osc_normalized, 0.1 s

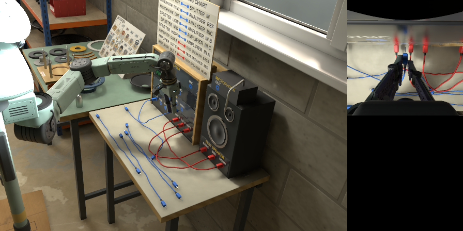R 821 41 140, 21 0 -98, -1 -100 -1, 11. Base. Camera 69 -1115 954, 47 71 -52, 86 -51 7

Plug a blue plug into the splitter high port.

[0.023, 0.002, 0.002, 0.000, 0.000, 0.000, 1.00, 0.000, 0.000, 0.000]
